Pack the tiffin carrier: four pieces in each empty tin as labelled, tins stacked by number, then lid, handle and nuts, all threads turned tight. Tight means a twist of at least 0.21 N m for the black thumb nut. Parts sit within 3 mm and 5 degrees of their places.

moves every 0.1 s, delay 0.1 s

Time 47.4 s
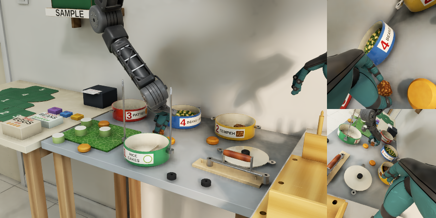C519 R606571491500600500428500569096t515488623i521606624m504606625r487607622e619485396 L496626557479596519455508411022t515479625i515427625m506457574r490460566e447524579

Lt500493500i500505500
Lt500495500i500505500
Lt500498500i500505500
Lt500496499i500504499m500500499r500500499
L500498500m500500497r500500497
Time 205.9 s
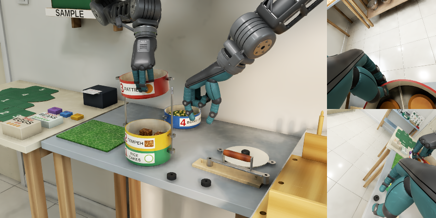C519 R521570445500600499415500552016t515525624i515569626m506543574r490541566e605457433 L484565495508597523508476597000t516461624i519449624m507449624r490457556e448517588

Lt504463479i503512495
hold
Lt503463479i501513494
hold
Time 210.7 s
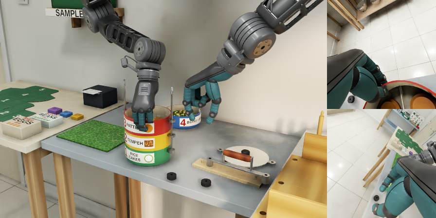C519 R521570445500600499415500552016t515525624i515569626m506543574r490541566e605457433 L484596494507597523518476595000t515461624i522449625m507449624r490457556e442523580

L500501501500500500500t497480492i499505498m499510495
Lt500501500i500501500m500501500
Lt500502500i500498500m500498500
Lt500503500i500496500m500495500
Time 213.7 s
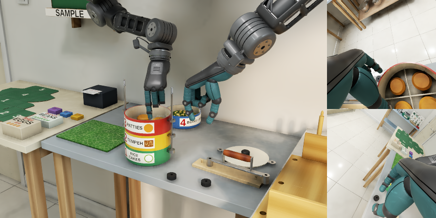C519 R521570445500600499415500552016t515525624i515569626m506543574r490541566e605457433 L493583505507597523518476595060t515504625i519400626m506457586r490460566e445518588

hold
hold
L499496502499506501500t500484501i499511501
L498491505498512502500
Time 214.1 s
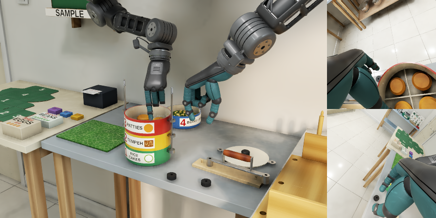C519 R521570445500600499415500552016t515525624i515569626m506543574r490541566e605457433 L493583504507597523518476595071t515512623i516394624m506457575r490460566e445518588

L496490510497518504500t500487501i500513501
L494493514496522505500t500489500i500513500
L493496517496526506500t500488500i500513500
L492497518497527507500t500495500i500511500
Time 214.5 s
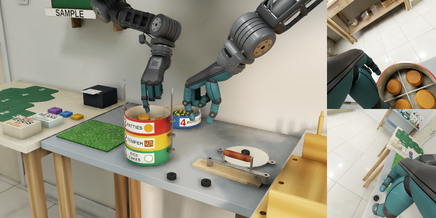C519 R521570445500600499415500552016t515525624i515569626m506543574r490541566e605457433 L491580508508598517541481589045t515494625i515411625m506457575r490460566e449514592

L491499519497527508500t501490499i501509500m500500499r500500499
L490500519498527508500t500498500i500503500r500500501
L490501519499527508500t500498500r500500501
L491502518500527508500
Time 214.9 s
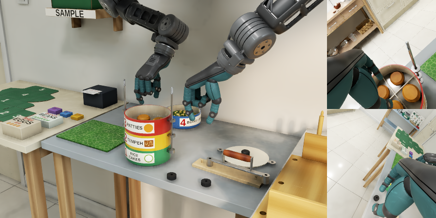C519 R521570445500600499415500552016t515525624i515569626m506543574r490541566e605457433 L487580516503599510574491567028t515483624i516423625m506457574r490460566e456509594

L492505516500526507500m500500501
L493507514501524506500
L495508509502519505500
L497508504501513504500
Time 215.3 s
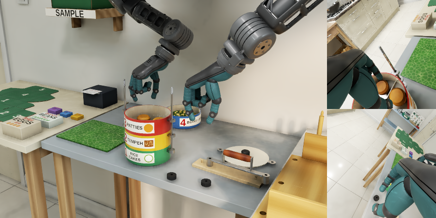C519 R521570445500600499415500552016t515525624i515569626m506543574r490541566e605457433 L483581522497599510594499535029t515484625i515422625m506457574r490460567e463506593

L499506502501507502500
hold
hold
hold
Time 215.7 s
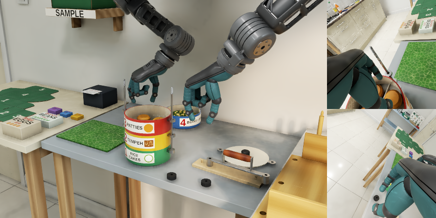C519 R521570445500600499415500552016t515525624i515569626m506543574r490541566e605457433 L482584524495599512597502523029t515484625i515422625m506457575r490460567e467507591

L500509499e495507495
L500520499e490514490
L499527499e491515488
L500528500e490515487
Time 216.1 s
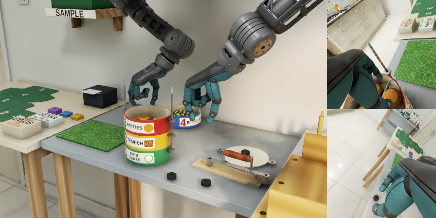C519 R521570445500600499415500552016t515525624i515569626m506543574r490541566e605457433 L483588524495599513597502523029t515484625i515422625m506457575r490460567e465509589

L500525500e488515487
L499519500e491511489
L500510500
hold
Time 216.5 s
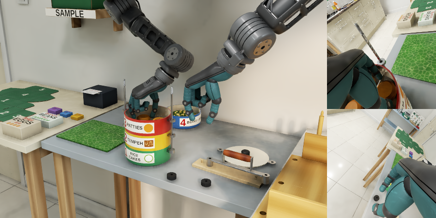C519 R521570445500600499415500552016t515525624i515569626m506543574r490541566e605457433 L482598523495599512597502523029t515484625i515422625m506457575r490460567e461515584

hold
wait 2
Lt500495500i500505501
Li500505500
Lt500495500i500505500
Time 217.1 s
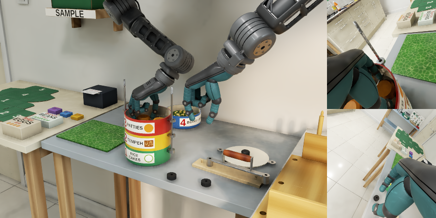C519 R521570445500600499415500552016t515525624i515569626m506543574r490541566e605457433 L482598523495599512597502523028t515483625i515422625m506457575r490460567e461515583

Lt500495500i500506500
Lt500500499
Lt500498500i501503500m500500499r500500499
Lt500496499i501505499m500500497r500500497
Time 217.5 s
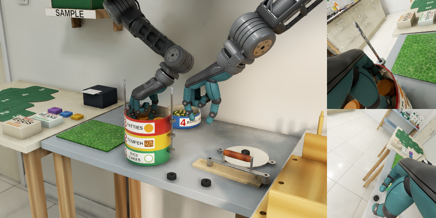C519 R521570445500600499415500552016t515525624i515569626m506543574r490541566e605457433 L482598523494599512597503523024t515479625i515423626m506457575r490460567e461515583

hold
L501498501i500506499m500500497r500500497
L501491501m500500497r500500497
L500481500r500499498
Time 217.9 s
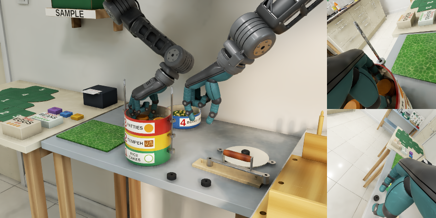C519 R521570445500600499415500552016t515525624i515569626m506543574r490541566e605457433 L482598523495599512597502523022t515478624i515424625m506457571r490460563e461515583

L500474500t500496500m500499498r500499498
L500473500i500502500
L500478500i500502501m500500505r500501505
L500486500t500498501i500503501
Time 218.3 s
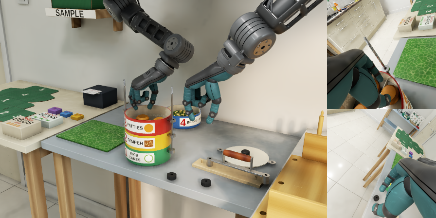C519 R521570445500600499415500552016t515525624i515569626m506543574r490541566e605457433 L483587523496599512597501523016t515474624i515430625m506456569r490459561e460512588

Lt500497500i500504500
Lt499496500i500506500
Lt499495500i500506500
L500500500i500505500
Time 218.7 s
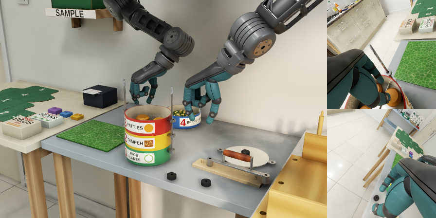C519 R521570445500600499415500552016t515525624i515569626m506543574r490541566e605457433 L483585524496599513597501523011t515471624i515434625m506457574r490460566e460512588

Lt500496500i500506500
Lt500496500i500506500
Lt500496500i501506500
Lt500495500i501506500
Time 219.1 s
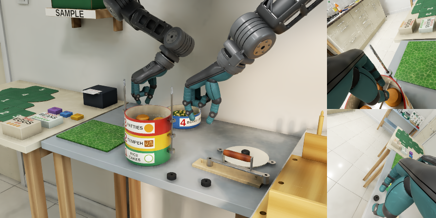C519 R521570445500600499415500552016t515525624i515569626m506543574r490541566e605457433 L483585524496599513597501523002t515466624i516441626m506457574r490460566e460512588

Lt500495500i501506500
L500500499t500495500i501505500
L502498491498500499500t500495500
L505496481496500498500t501495498i501507498m500500499r500500499
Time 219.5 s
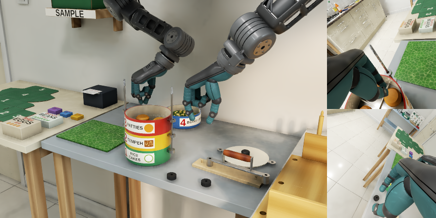C519 R521570445500600499415500552016t515525624i515569626m506543574r490541566e605457433 L483585524496599513597501523000t515461625i517447626m506457574r490460566e460512588

L509496470494500498500m500500497r500500497
L512498464493500498500t500496498
L512499469495500498500m500500497r500500497
L510500478m500500497r500499498e505508482
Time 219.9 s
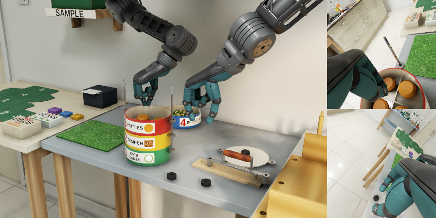C519 R521570445500600499415500552016t515525624i515569626m506543574r490541566e605457433 L486584512498600505597501523000t515460624i517449625m506456571r490460564e463514582

L506500489r500499498e501507488
Li501504499
hold
hold
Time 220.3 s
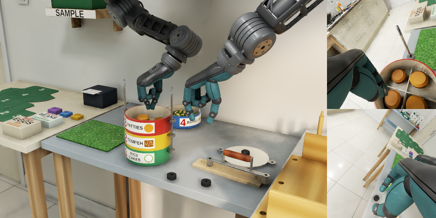C519 R521570445500600499415500552016t515525624i515569626m506543574r490541566e605457433 L489583506499600503597500523000t515460624i517449625m506456569r490459561e465517577

Lt500496499
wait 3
L499500501i500503499
hold
Lt500496498
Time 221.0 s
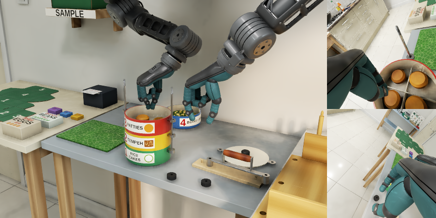C519 R521570445500600499415500552016t515525624i515569626m506543574r490541566e605457433 L488583507499600503597500523000t515461625i517449625m506456569r490459561e464517578

hold
L499500505500498501500t500499499i500500499
L495500514501496501500t500509501i499488502m500500502r500501502
L490500527503493501500t500520500i498475501m500500505r500501504
L486500536505489502500t500522500i498472500m500500505r500501505
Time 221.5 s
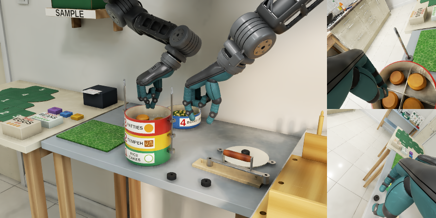C519 R521570445500600499415500552016t515525624i515569626m506543574r490541566e605457433 L488583509498600504597501526000t515463624i517449625m506456569r490459561e463517580

L487500535505487503500i499481498r500500503
L490501525504488503500
L495501513503491502500
L498501505
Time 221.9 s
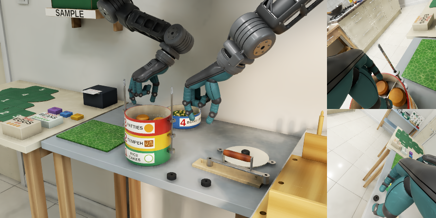C519 R521570445500600499415500552016t515525624i515569626m506543574r490541566e605457433 L482584522494599509591502541030t514485624i515422626m506457574r490460566e454514589

Lt501500500i500501500
Lt501499500
hold
L500505500t500499500
L499513499
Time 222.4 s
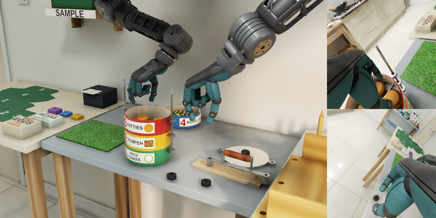C519 R521570445500600499415500552016t515525624i515569626m506543574r490541566e605457433 L482584524493599511589502545030t515485624i515422626m506457574r490460566e452514590

L499522499
L499527499
L500525500
L500520500
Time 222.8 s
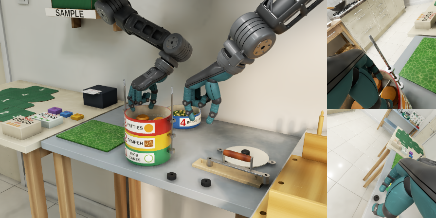C519 R521570445500600499415500552016t515525624i515569626m506543574r490541566e605457433 L482592523493599511589502545030t515484624i515422626m506457574r490460566e452516587

L500513500
hold
hold
hold
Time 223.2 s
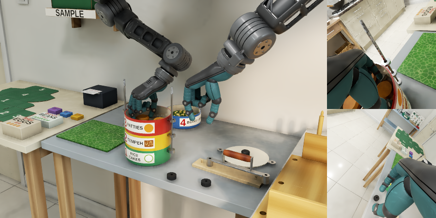C519 R521570445500600499415500552016t515525624i515569626m506543574r490541566e605457433 L482598523493599510589502545030t515484624i515422626m506457574r490460566e453517585

L502500501501504500500
L503500502501508500500
L504500501500511500500
L504500501499511500500
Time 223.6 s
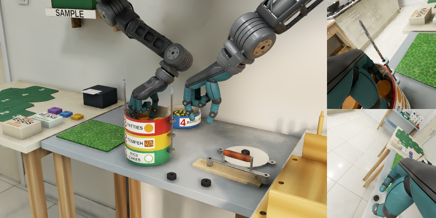C519 R521570445500600499415500552016t515525624i515569626m506543574r490541566e605457433 L483598524494599512593501538030t515484624i515422626m506457574r490460566e454517585

L504500501500511501500
L504500501500510500500
L504500501500510500500
L503500501500509500500
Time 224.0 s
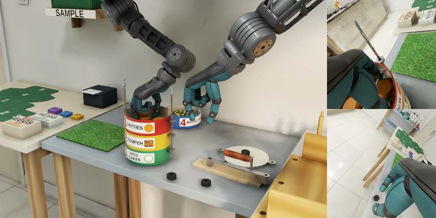C519 R521570445500600499415500552016t515525624i515569626m506543574r490541566e605457433 L484598524495599512598502521030t515484624i515422626m506457574r490460566e460516583

L501502500500503500500
L499504500500497500500
L498503500500496500500
L499501500
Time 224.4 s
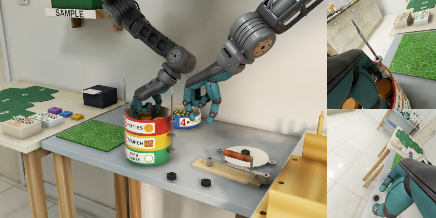C519 R521570445500600499415500552016t515525624i515569626m506543574r490541566e605457433 L484599524495599512598502521030t515484624i515422626m506457574r490460566e460516582

L500500500500499500500
hold
L500500500t500495500i500506500
hold
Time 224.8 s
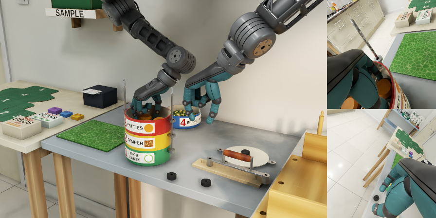C519 R521570445500600499415500552016t515525624i515569626m506543574r490541566e605457433 L484599524495599512598502522029t515484624i515422626m506457574r490460566e460516582

Li500506500
Lt500498500i500503499
L500499500t500496499i500505499m500500498r500500498
L500492500t500495499i500505499m500500497r500500497
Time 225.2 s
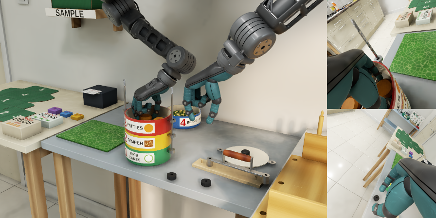C519 R521570445500600499415500552016t515525624i515569626m506543574r490541566e605457433 L484599524495599512598502522025t515482625i515426625m506457574r490460566e460517582

L500484500m500500497r500500497
L500477500m500500497r500500497
L500473500
L500475500
